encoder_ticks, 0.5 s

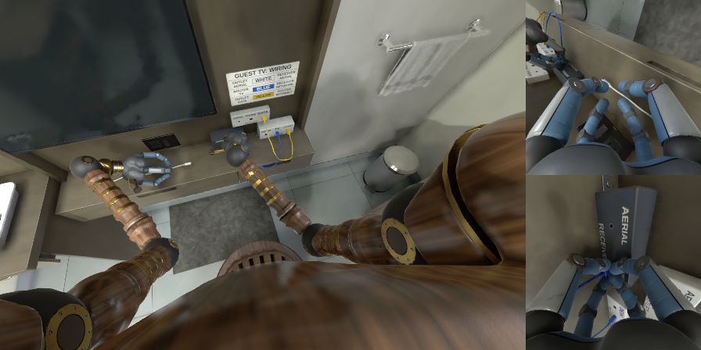R joints 5 4 -34 101 -26 -64 81, 716 -42 51, 74 -7 -67, 42 -73 54, 6, tips 0 -19 176, 8 -5 170, -5 7 170, -22 6 178. L joints 11 15 21 91 42 -113 -46, 630 304 68, 18 -69 -71, -81 30 -50, 32, tips 0 26 179, 25 0 178, 0 -26 179, -26 0 179. Torso joints 376. Base. Camera 97 -15 870, 44 -12 -89, -26 -97 0
2105,2091,1662,3199,1752,1316,2969,6,0,-19,176,8,-5,170,-5,7,170,-22,6,178,2168,2218,2283,3088,2524,764,1525,32,0,26,179,25,0,178,0,-26,179,-26,0,179,376,0,0,2048

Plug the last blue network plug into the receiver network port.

2107,2074,1664,3230,1754,1307,2953,12,0,-22,176,12,-4,170,-4,10,170,-25,5,177,2168,2217,2283,3088,2524,764,1525,33,0,26,179,26,0,179,0,-26,178,-25,0,178,376,0,0,2048
